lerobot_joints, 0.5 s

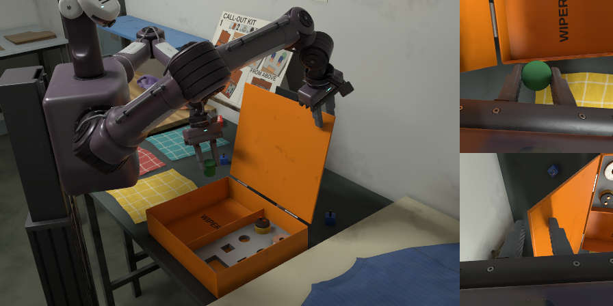R joints 133 28 -121 78 -63 39 30, 612 -126 1135, 23 30 -93, -85 -40 -34, 32. L joints 105 63 -106 139 -64 1 -88, 343 124 915, 9 -32 -94, -96 -27 0, 36. Torso joints 683. Base. Camera 175 -1244 1646, 15 88 -45, 98 -20 -6
{"right_j1.pos": 133.0, "right_j2.pos": 28.0, "right_j3.pos": -121.0, "right_j4.pos": 77.8, "right_j5.pos": -63.2, "right_j6.pos": 39.2, "right_j7.pos": 29.9, "right_grip.pos": 29, "left_j1.pos": 104.5, "left_j2.pos": 62.6, "left_j3.pos": -105.7, "left_j4.pos": 139.3, "left_j5.pos": -63.7, "left_j6.pos": 1.3, "left_j7.pos": -87.9, "left_grip.pos": 33, "t1.pos": 682.7, "forward.pos": 0.0, "left.pos": 0.0, "turn_left.pos": 0.0}

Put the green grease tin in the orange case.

{"right_j1.pos": 132.8, "right_j2.pos": 28.3, "right_j3.pos": -120.9, "right_j4.pos": 78.1, "right_j5.pos": -63.0, "right_j6.pos": 38.8, "right_j7.pos": 30.0, "right_grip.pos": 29, "left_j1.pos": 99.9, "left_j2.pos": 38.2, "left_j3.pos": -102.9, "left_j4.pos": 130.0, "left_j5.pos": -59.4, "left_j6.pos": -7.1, "left_j7.pos": -67.9, "left_grip.pos": 30, "t1.pos": 684.2, "forward.pos": 0.0, "left.pos": 0.0, "turn_left.pos": 0.0}
